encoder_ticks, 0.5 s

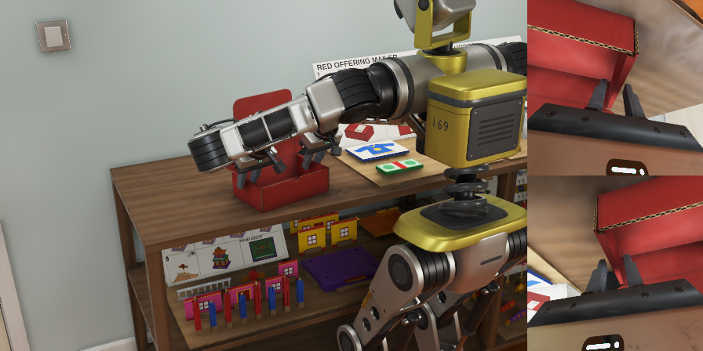R joints 54 4 -74 87 28 -88 67, 478 62 64, 46 6 -89, -12 99 0, 30. L joints 46 64 -67 118 41 -70 64, 451 281 65, 46 6 -89, -13 99 0, 30. Torso joints 392. Base. Camera -945 897 718, 83 -40 -38, -45 -89 -4
2666,2092,1203,3041,2366,1046,2806,30,2574,2772,1289,3386,2517,1250,2781,30,392,0,0,2048

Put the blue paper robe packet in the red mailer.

2675,2280,1342,3227,2538,936,2714,30,2705,2586,1291,3402,2641,1017,2857,30,392,0,0,2048
